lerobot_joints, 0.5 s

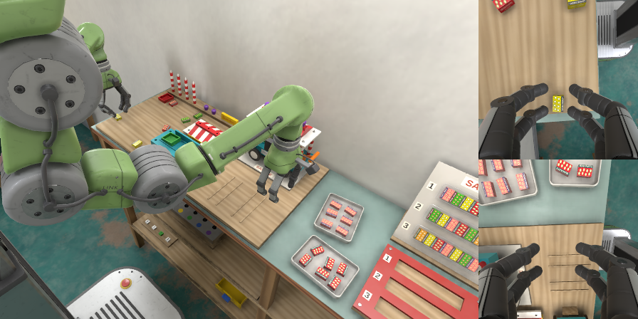R joints 18 -18 69 58 127 140 -72, 463 -321 124, 0 0 -100, -100 -1 0, 50, tips 19 -33 147, 18 33 147, -18 33 147, -18 -33 147. L joints 32 -21 69 49 58 -131 13, 413 354 60, -1 -21 -98, -100 8 0, 28, tips 18 22 147, 18 -22 147, -18 -22 146, -18 22 147. Torso joints 784. Base. Camera -24 -585 732, 56 46 -69, 66 -75 4
{"right_j1.pos": 18.1, "right_j2.pos": -18.5, "right_j3.pos": 68.9, "right_j4.pos": 58.5, "right_j5.pos": 126.6, "right_j6.pos": 139.5, "right_j7.pos": -72.0, "right_grip.pos": 40, "right_thumb_x.pos": 18.8, "right_thumb_y.pos": -33.3, "right_thumb_z.pos": 147.0, "right_index_x.pos": 18.4, "right_index_y.pos": 32.6, "right_index_z.pos": 146.6, "right_middle_x.pos": -18.4, "right_middle_y.pos": 32.9, "right_middle_z.pos": 147.0, "right_ring_x.pos": -18.4, "right_ring_y.pos": -32.5, "right_ring_z.pos": 146.8, "left_j1.pos": 32.1, "left_j2.pos": -21.3, "left_j3.pos": 68.8, "left_j4.pos": 49.4, "left_j5.pos": 57.6, "left_j6.pos": -130.5, "left_j7.pos": 12.6, "left_grip.pos": 22, "left_thumb_x.pos": 18.4, "left_thumb_y.pos": 22.2, "left_thumb_z.pos": 146.6, "left_index_x.pos": 18.4, "left_index_y.pos": -22.0, "left_index_z.pos": 146.5, "left_middle_x.pos": -18.4, "left_middle_y.pos": -22.0, "left_middle_z.pos": 146.4, "left_ring_x.pos": -18.4, "left_ring_y.pos": 22.0, "left_ring_z.pos": 146.7, "t1.pos": 784.0, "forward.pos": 0.0, "left.pos": 0.0, "turn_left.pos": 0.0}

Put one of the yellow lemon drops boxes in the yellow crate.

{"right_j1.pos": 18.1, "right_j2.pos": -18.4, "right_j3.pos": 68.8, "right_j4.pos": 58.4, "right_j5.pos": 126.7, "right_j6.pos": 139.5, "right_j7.pos": -72.0, "right_grip.pos": 40, "right_thumb_x.pos": 18.9, "right_thumb_y.pos": -33.4, "right_thumb_z.pos": 146.9, "right_index_x.pos": 18.4, "right_index_y.pos": 32.7, "right_index_z.pos": 146.5, "right_middle_x.pos": -18.4, "right_middle_y.pos": 33.0, "right_middle_z.pos": 146.9, "right_ring_x.pos": -18.4, "right_ring_y.pos": -32.6, "right_ring_z.pos": 146.8, "left_j1.pos": 31.9, "left_j2.pos": -20.5, "left_j3.pos": 66.7, "left_j4.pos": 49.5, "left_j5.pos": 56.1, "left_j6.pos": -128.5, "left_j7.pos": 11.2, "left_grip.pos": 22, "left_thumb_x.pos": 18.4, "left_thumb_y.pos": 21.6, "left_thumb_z.pos": 147.1, "left_index_x.pos": 18.4, "left_index_y.pos": -22.1, "left_index_z.pos": 147.0, "left_middle_x.pos": -18.4, "left_middle_y.pos": -21.6, "left_middle_z.pos": 146.3, "left_ring_x.pos": -18.4, "left_ring_y.pos": 21.5, "left_ring_z.pos": 146.7, "t1.pos": 784.0, "forward.pos": 0.0, "left.pos": 0.0, "turn_left.pos": 0.0}
